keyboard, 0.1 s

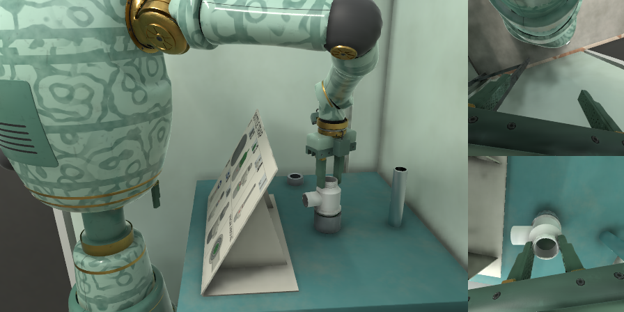R 210 408 861, -1 100 0, 89 1 46, 39. L -303 541 1060, 0 100 0, -86 1 50, 110. Base. Camera 537, -2 36 93, 100 4 0

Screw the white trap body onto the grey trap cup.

R> f4 x10
